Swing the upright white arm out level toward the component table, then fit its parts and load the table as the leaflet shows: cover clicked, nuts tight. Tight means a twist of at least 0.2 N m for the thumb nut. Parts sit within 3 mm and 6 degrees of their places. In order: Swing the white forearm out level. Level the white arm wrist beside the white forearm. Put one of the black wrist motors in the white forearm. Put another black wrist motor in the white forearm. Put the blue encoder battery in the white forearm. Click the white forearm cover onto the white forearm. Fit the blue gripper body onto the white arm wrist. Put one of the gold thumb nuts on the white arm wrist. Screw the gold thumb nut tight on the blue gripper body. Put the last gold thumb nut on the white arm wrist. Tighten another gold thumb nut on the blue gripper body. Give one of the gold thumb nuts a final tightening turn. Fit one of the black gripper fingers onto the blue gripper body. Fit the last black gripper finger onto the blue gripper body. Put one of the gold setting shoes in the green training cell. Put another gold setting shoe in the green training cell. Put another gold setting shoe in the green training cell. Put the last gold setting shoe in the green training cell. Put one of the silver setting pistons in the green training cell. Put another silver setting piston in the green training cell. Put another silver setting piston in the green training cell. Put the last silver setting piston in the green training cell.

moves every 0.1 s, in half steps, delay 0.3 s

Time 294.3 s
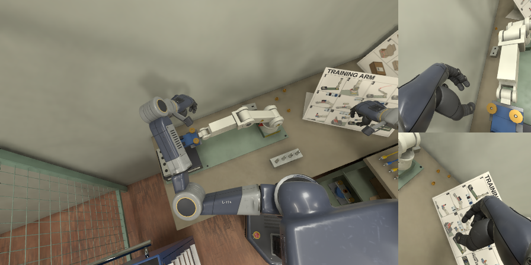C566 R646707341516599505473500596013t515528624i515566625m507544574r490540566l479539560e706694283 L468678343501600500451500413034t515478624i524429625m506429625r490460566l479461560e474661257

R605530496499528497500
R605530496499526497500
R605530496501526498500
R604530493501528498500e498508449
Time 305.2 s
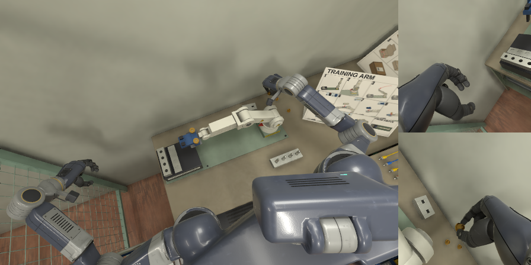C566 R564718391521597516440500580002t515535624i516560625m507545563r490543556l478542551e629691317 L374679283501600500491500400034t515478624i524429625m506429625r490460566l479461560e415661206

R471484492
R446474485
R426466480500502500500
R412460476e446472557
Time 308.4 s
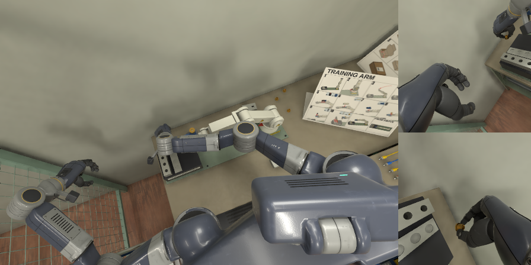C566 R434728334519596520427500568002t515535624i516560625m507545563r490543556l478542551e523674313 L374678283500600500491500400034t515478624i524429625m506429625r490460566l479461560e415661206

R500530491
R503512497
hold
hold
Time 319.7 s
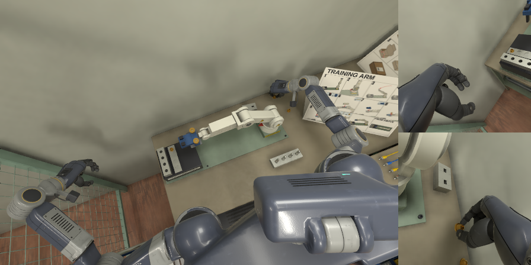C566 R576745404509597521408500538003t516534624i516559625m506545562r490542556l478542551e626696315 L374678283500600500491500400034t515478624i524429625m506429625r490460566l479461560e415661206

R440422463495494502500e501472522
R431432463495498502500e492474527
R421442465497502501500e484478530
R412454466499506502500e477482533
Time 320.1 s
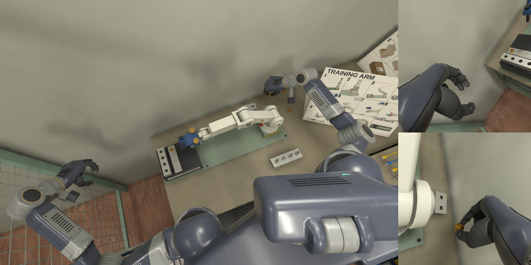C566 R564727396506598518405500532003t516534624i516559625m506545562r490542556l478542551e628690318 L374678283500600500491500400034t515478624i524429625m506429625r490460566l479461560e415661206

R408460466499508502500e469480536
R406460465500508500500
R406460465500508500500
R406460465502508501500
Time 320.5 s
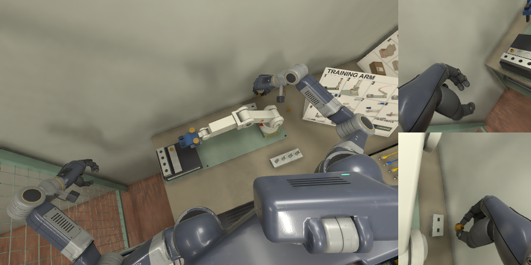C566 R546716388506598516406500535003t516534624i516559625m506545562r490542556l478542551e623685326 L374678283500600500491500400034t515478624i524429625m506429625r490460566l479461560e415661206

R408462466502510501500e441470544
R408462466502510501500e432464544
R406462465500508500500e425464541
R407460468500508500500e418464536
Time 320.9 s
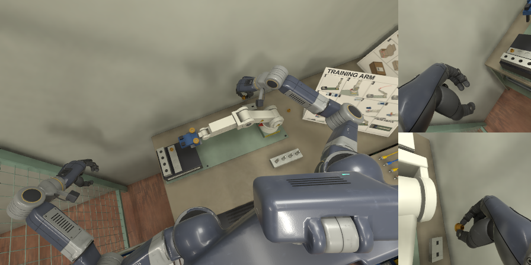C566 R525707381507598516409500541003t516534624i516559625m506545562r490542556l478542551e612680335 L374678283500600500491500400034t515478624i524429625m506429625r490460566l479461560e415661206

R408462466502508501500e415462530
R407466463502508501500
R409476460502510501500
R409488453502510501500
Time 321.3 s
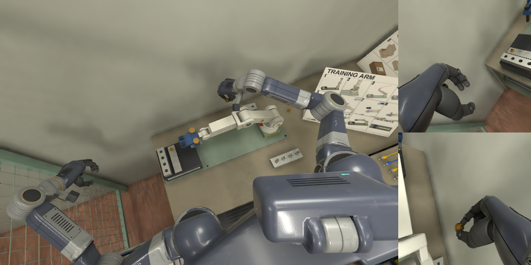C566 R507700375509598516411500546003t516534624i516559625m506545562r490542556l478542551e599674342 L374678283500600500491500400034t515478624i524429625m506429625r490460566l479461560e415661206

R411500450503508499500e409480499
R412508446503508499500e407482492
R411512443504508500500e402486483
R411514443504508500500e398488474
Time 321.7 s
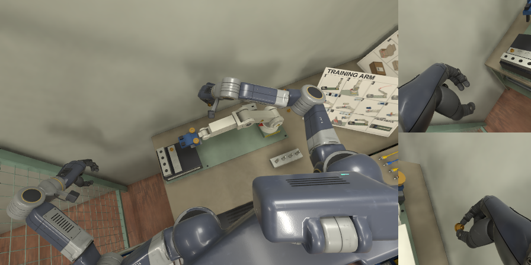C566 R486695366510598516415500552003t516534624i516559625m506545562r490542556l478542551e579668345 L374678283500600500491500400034t515478624i524429625m506429625r490460566l479461560e415661206

R411512443503508499500e399488466
R411512443503508499500e399486457
R411512443504508500500
R414514442504508500500
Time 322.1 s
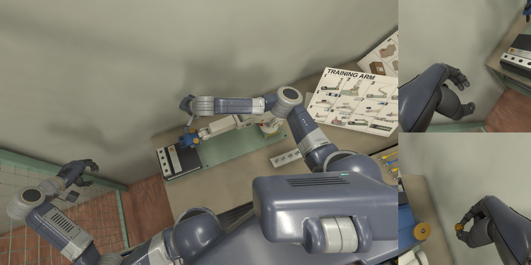C566 R464698353513598518419500558003t516534624i516559625m506545562r490542556l478542551e553663339 L374678283500600500491500400034t515478624i524429625m506429625r490460566l479461560e415661206

R427526443503506499500
R443542446503506499500
R463562451
R482580453e473532466
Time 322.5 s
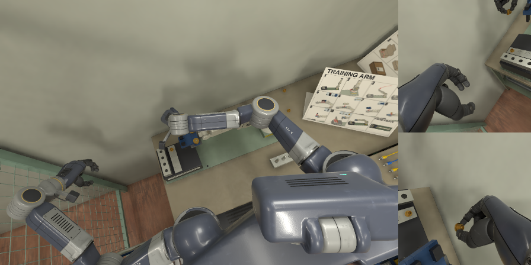C566 R446701342515597519422500563003t516534624i516559625m506545562r490542556l478542551e537662330 L374678283500600500491500400034t515478624i524429625m506429625r490460566l479461560e415661206

R494592454t502512496r500501500e485538474
R497594453
R498590455502498501500
R496582463
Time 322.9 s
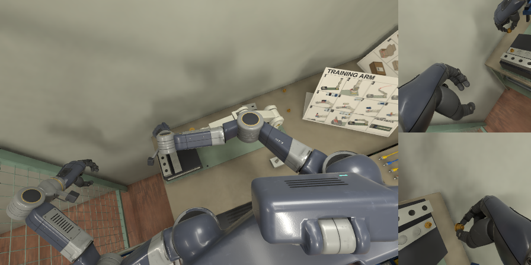C566 R436717330517597519424500565003t516534624i516559625m506545562r490542556l478542551e526668319 L374678283500600500491500400034t515478624i524429625m506429625r490460566l479461560e415661206

R500564476
R501542487
R502520495
R503506497
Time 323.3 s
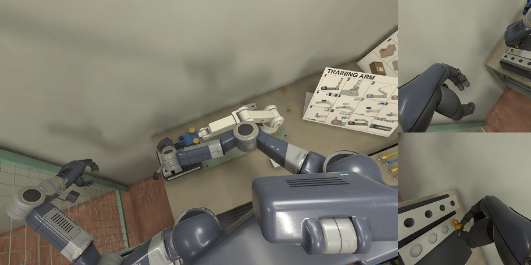C566 R435736321517596520423500564003t517535624i516559625m506545562r490543556l478542551e524677312 L374678283500600500491500400034t515478624i524429625m506429625r490460566l479461560e415661206

hold
R503498499
hold
R504500500501500498500
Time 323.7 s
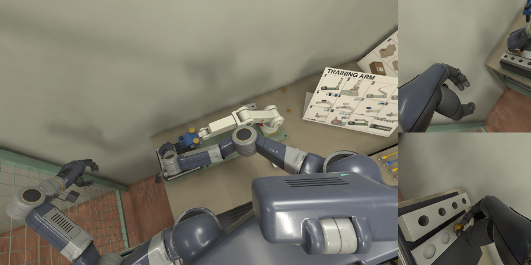C566 R435740320516597520423499564003t517535624i516559625m506545562r490543556l478542551e524678311 L374678283500600500491500400034t515478624i524429625m506429625r490460566l479461560e415661206

R504500500507500494500
R504502500508500492500
R504504500506500496500
R504506500503500499500
R504506500
R503504499
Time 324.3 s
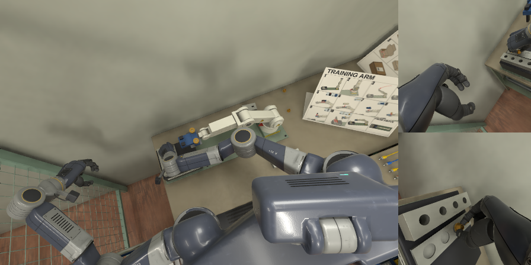C566 R435741321520595524423500564003t517535624i516559625m506545562r490543556l478542551e522678309 L374678283500600500491500400034t515478624i524429625m506429625r490460566l479461560e415661206

hold
R503498499
hold
hold
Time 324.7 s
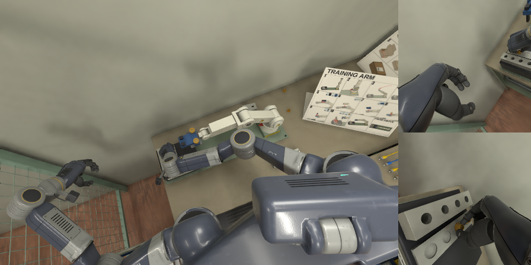C566 R436742321520595524423500564003t517535624i516559625m506545562r490543556l478542551e522679308 L374678283500600500491500400034t515478624i524429625m506429625r490460566l479461560e415661206

Rt500511497
hold
R505498498
hold
R504498500
hold
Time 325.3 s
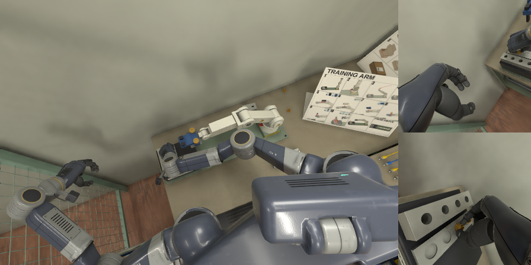C566 R436742321520595524423500564003t516534624i516559625m506545562r490543556l478542551e522679309 L374678283500600500491500400034t515478624i524429625m506429625r490460566l479461560e415661206

hold
Rt500506498i500494498
Rt499500500i500499500
Rt500498500i500501500
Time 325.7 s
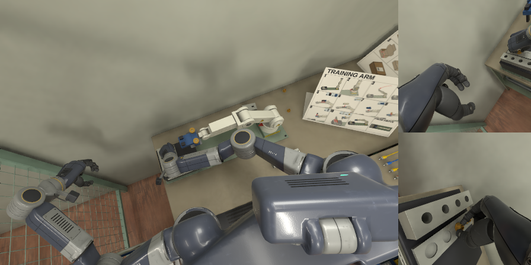C566 R436742321520595525423500564003t516534624i516559625m506545562r490543556l478542551e522679309 L374678283500600500491500400034t515478624i524429625m506429625r490460566l479461560e415661206

Rt500497500i500503500
Rt500497500i500504500
Rt500496500i500505500m500500502r500499502l500499501
Rm500497504r500500504l501497503
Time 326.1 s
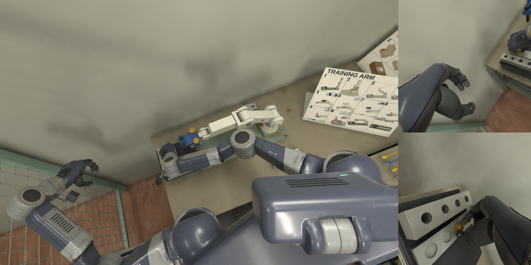C566 R436742321520595524423500564006t516532625i516561626m506545562r490543556l478542551e522679309 L374678283500600500491500400034t515478624i524429625m506429625r490460566l479461560e415661206

Rt499498500i499502500m500500505r500499504l500499504
Rm500498505l500499503
Rm500500507r500497504l500501504
R503492499t500499500r500498504
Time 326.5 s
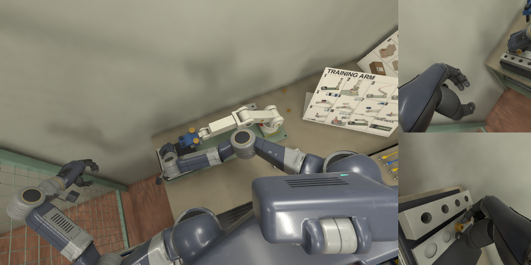C566 R436742321520595525423500564011t516528625i516566626m506543565r490543559l478540553e522679309 L374678283500600500491500400034t515478624i524429625m506429625r490460566l479461560e415661206

R503482499r500499504
R504462500m500501502l500500501e498478510
R507438503500502500500r500500502e501468518
R508416506497504501500e503460523
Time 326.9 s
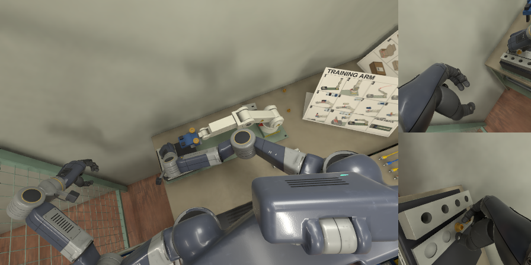C566 R436742321520595525423500564012t515528625i515566626m507543572r490540563l478540557e522679309 L374678283500600500491500400034t515478624i524429625m506429625r490460566l479461560e415661206

R509402509497504503500l501499501
R510392511497506503500
R512390512495506502500
R516394514497506503500
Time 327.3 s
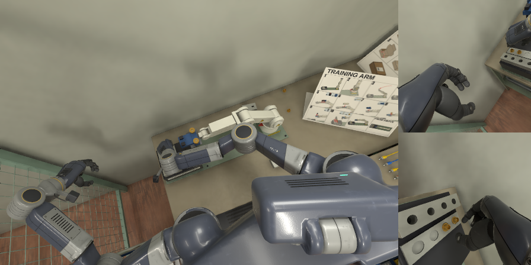C566 R437730322520595524424500565013t515527625i515566626m507544574r490540566l478540558e523673313 L374679283501600500491500400034t515478624i524429625m506429625r490460566l479461560e415661206

R521402516497506503500l500500501e509452519
R537418521
R560442529497504501500
R580462536
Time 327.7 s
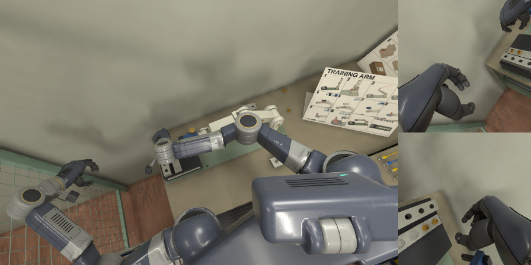C566 R439704325518596520427500569013t515527625i515566626m507544574r490540566l479539559e526660320 L374678283501600500491500400034t515478624i524429625m506429625r490460566l479461560e415661206

R595476542500504500500
R601484543e580502557
R601486543501502498500
R601486543
